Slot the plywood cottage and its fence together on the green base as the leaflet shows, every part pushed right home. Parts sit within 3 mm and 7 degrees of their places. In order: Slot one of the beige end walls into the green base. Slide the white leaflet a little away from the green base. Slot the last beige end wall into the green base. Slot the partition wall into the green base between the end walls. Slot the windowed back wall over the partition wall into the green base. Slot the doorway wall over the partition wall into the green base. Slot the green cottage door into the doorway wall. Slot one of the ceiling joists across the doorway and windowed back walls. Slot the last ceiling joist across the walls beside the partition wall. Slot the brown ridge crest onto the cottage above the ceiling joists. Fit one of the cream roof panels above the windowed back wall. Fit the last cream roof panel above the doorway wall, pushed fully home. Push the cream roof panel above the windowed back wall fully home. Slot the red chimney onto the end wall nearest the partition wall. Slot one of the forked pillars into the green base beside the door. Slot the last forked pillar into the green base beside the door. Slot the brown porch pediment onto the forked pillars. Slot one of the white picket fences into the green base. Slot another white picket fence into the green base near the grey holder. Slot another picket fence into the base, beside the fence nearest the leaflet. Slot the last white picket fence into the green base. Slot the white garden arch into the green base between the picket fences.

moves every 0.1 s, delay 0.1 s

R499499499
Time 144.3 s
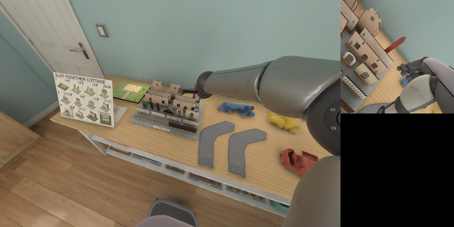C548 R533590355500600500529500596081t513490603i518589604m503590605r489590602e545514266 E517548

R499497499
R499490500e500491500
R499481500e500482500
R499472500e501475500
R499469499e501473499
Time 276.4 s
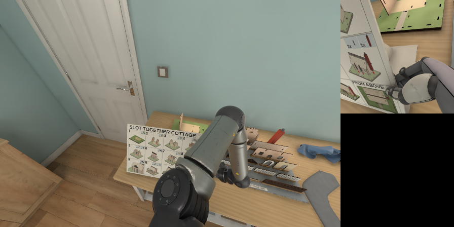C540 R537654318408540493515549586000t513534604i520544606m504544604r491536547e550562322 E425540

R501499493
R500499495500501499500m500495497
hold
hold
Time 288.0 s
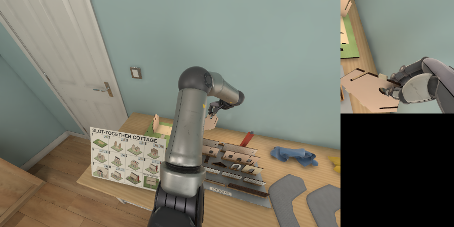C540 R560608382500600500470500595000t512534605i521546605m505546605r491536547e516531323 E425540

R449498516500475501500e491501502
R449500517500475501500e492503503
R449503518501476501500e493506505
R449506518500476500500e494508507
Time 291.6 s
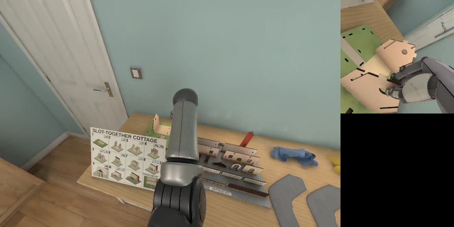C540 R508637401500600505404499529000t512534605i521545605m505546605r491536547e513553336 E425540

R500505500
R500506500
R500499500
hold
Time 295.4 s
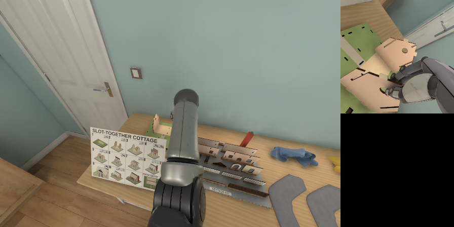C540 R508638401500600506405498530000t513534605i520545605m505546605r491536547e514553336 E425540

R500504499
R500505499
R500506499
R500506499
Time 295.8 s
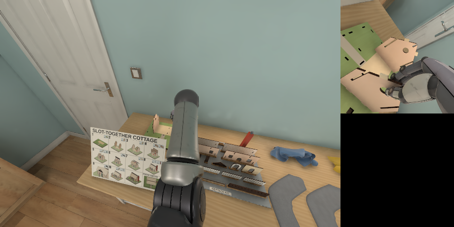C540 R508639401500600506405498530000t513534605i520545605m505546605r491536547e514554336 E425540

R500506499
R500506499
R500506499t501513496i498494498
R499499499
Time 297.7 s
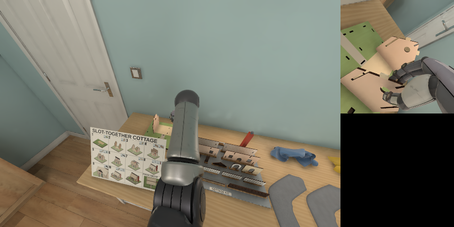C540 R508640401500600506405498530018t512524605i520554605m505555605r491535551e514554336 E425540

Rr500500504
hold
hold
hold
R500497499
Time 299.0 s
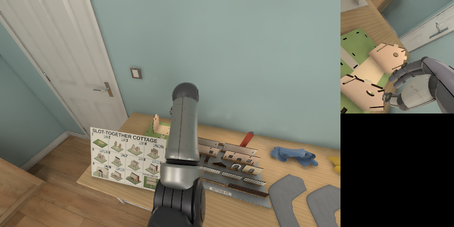C540 R509627401500600506405498532018t512524605i520555605m505555605r491534555e512546333 E425540

R533484490502514499500e504483491
R541488487501515499500e506485491
R548489483502515499500e509487492
R553490481502516499500e511488492
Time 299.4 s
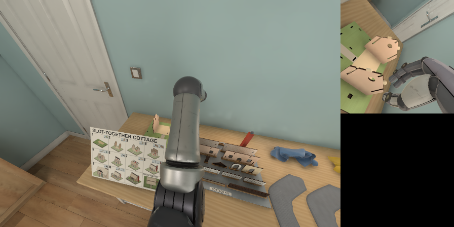C540 R520621398502600508411498546018t512524605i520555605m505555605r491534555e513540330 E425540

R557491477502517498500e512489491
R559491475501517498500e513491492
R560492472501518498500e513493492
R560492471501518498500e513495493
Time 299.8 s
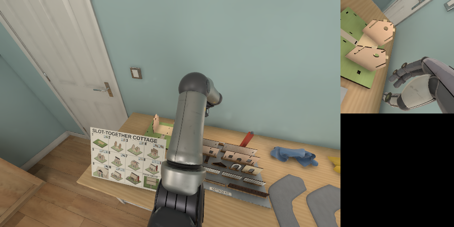C540 R540618390505599509422498563018t512524605i520555605m505555605r491534555e517536327 E425540

R559493469501518498500e514496493
R557493467501518498500e514497494
R555495466501517497500e514498495
R552495466501517497500e514500495
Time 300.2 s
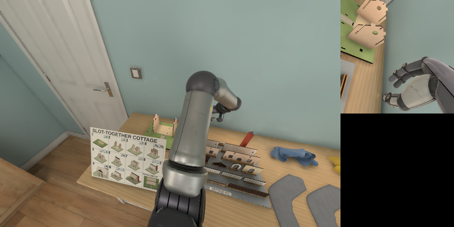C540 R561616380509599509438498578018t512524605i520555605m505555605r491534555e522534324 E425540

R547496467501516497500e514500495
R542497468500515498500e513501496
R536497471500513498500e511501497
R530498474500512498500e510502497
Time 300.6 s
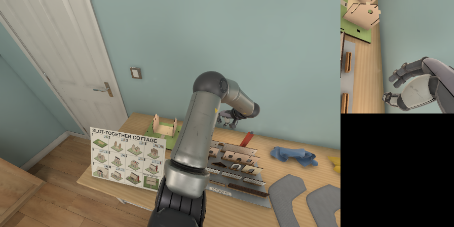C540 R578615369513599508454499589018t512524605i520555605m505555605r491534555e526533322 E425540

R525498478500510498500e508502497
R519498482500508499500
R511498489500505499500
hold
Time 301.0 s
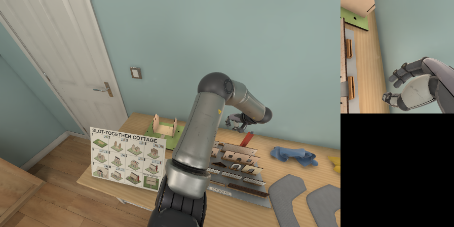C540 R587614362515599506464499593018t512524605i520555605m505555605r491534555e529533321 E425540

R500499498
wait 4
R498499500
hold
hold
hold
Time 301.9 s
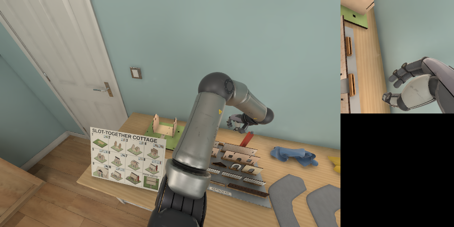C540 R587614361516599506465500594018t512524605i520555605m505555605r491534555e530533321 E425540

hold
R499504499e500506501
R498512499e500514501
R498521499e501522501
R498528500e502527501
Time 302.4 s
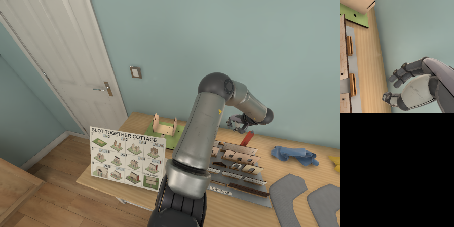C540 R587615361516599506465500594018t512524605i520555605m505555605r491534555e530533321 E425540

R499530500e503529501
R499529499e502529501
R499527499e501528500
R499526499e500528500
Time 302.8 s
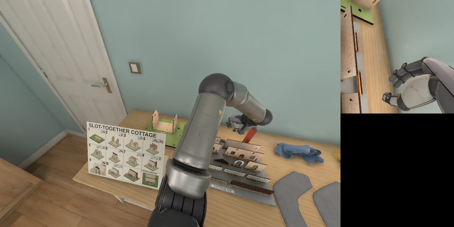C540 R587616361516599506465500594018t512524605i520555605m505555605r491534555e530533321 E425540

R499522499e499527500
R499515499e498522500
hold
hold
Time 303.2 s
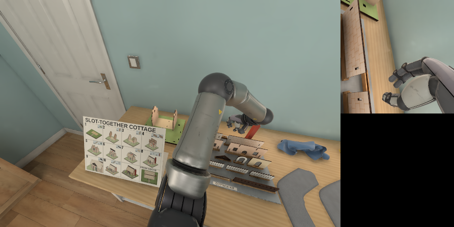C540 R587615361516599506465500594018t512524605i520555605m505555605r491534555e530533321 E425540

hold
hold
hold
R503500495500502500500
R508500491500504500500
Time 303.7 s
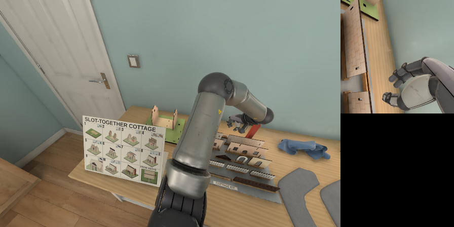C540 R587614361516599506465500594018t512524605i520555605m505555605r491534555e530533321 E425540

R513499485501506499500
R518499481501508499500
R522499476500510498500
R525500471500512498500
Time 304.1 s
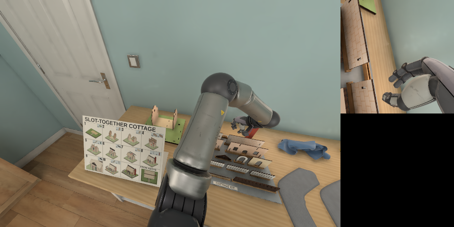C540 R593614356517598506472499596018t512524605i520555605m505555605r491534555e532533320 E425540

R528501466500514498500
R530502461500516498500e513503494
R530504457500518497500e513503494
R528505456500519497500
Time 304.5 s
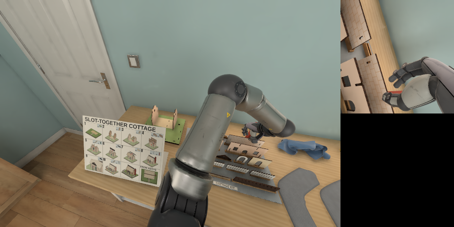C540 R603615345519598503489499599018t512524605i520555605m505555605r491534555e536533318 E425540

R524507458500518497500
R520508461500517497500
R515511467499516498500
R511513473499515498500
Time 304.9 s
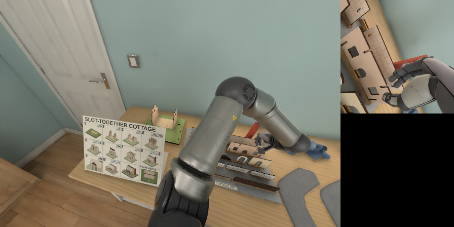C540 R611618331523597498510499599018t512524605i520555605m505555605r491534555e540534315 E425540

R507514481499513498500
R503514487499510498500
R500510493500507499500
hold
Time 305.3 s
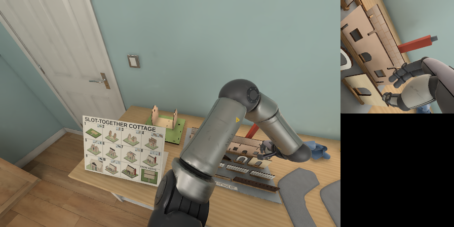C540 R614623324524597494525500597018t512524605i520555605m505555605r491534555e543535314 E425540

R499500499500501500500
hold
hold
hold
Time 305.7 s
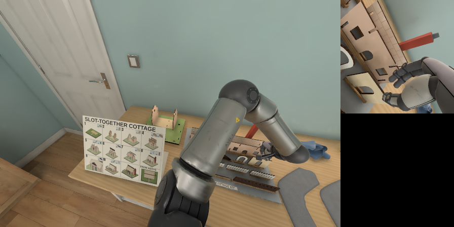C540 R614624324524597494527500596018t512524605i520555605m505555605r491534555e543535314 E425540

R499506500
R500512500
R500517500
R500517499t500505500i500496500m500496500
R499515499500500499500t500506500i500495500m500495500
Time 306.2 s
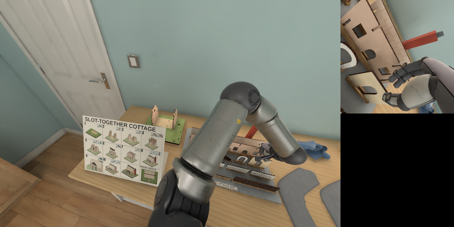C540 R615627324524597494526500596018t512524605i520555605m505555605r491534555e545537314 E425540

R499512499i500495500m500495500
Rt500506500i500495500m500495500
Rt500505500i500495500m500495500
Rt500505500i500495500m500495500
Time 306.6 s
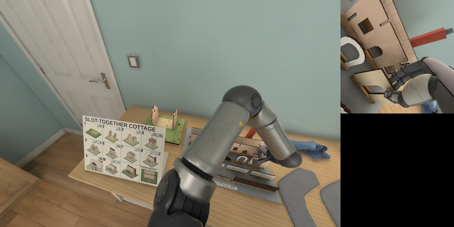C540 R615632324524597494526500596007t512530605i520550605m505549605r491534555e547540314 E425540

Rt500505500i500494500m500495500
Rt501504499i499499499m500499499
Rt501508497i499497498m500498498r500500499
Rt502513495i498496498m500496497r500500497
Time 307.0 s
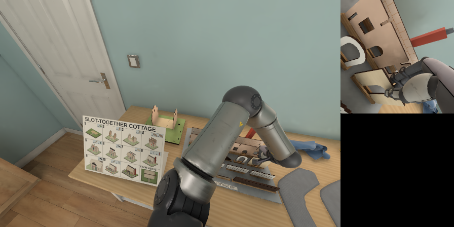C540 R615632324524597494526500596001t512532606i521545606m505546606r491534555e547540314 E425540

Rt501513495i499495498m500494497
Ri498494498
Rr500500498
R499495499r500500498
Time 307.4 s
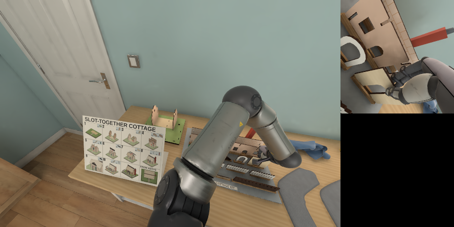C540 R615632324524597494526500596000t512534605i520546606m506546605r491534553e547540314 E425540

R499489499r500500498
R498481500
R498473500500499500500r500500498
R497465503500497500500
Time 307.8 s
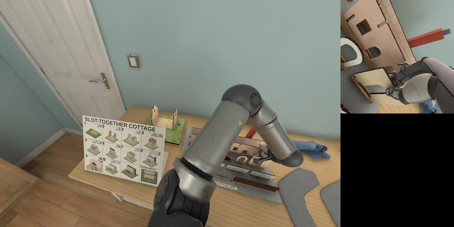C540 R615629324524597494527500596000t512534605i519546606m506546605r491534551e545538314 E425540

R496458506500494500500
R493453513500491500500r500501498
R489450521500487500500
R484449530500483500500
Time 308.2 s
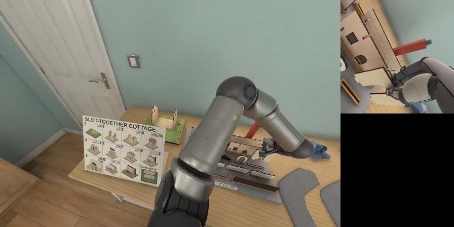C540 R614616326525597495521500598000t512534605i519546606m506546605r491535549e540533315 E425540

R480450537500480500500
R476455542500477500500
R473460545500476500500
R471466546501476501500e486497505
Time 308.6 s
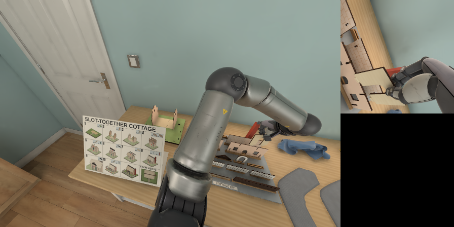C540 R608599338525597500499500600000t512534605i519546606m506546605r491535548e532528315 E425540

R469471546501476501500
R468477544500475501500
R467481543500475500500
R467485540501475500500
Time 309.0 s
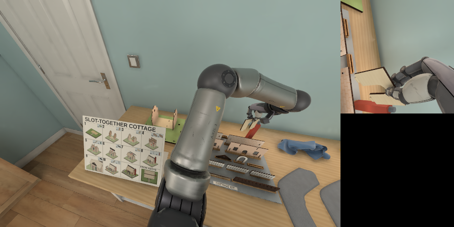C540 R598589354524597507470500595000t512534605i519546606m506546605r491535548e527527317 E425540

R466489538501476500500
R466493535501476500500
R467496532500477500500e499508508
R470500528500479500500e500510508
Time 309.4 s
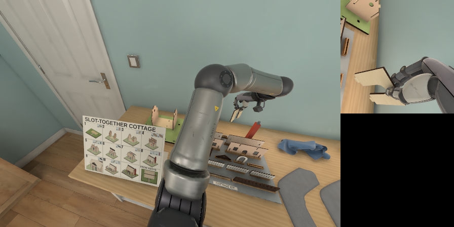C540 R587585368521597514444500583000t512534605i519546606m506546605r491535548e526527318 E425540

R474502523500482500500e501509507
R480503515501486500500e501507505
R488501508
hold
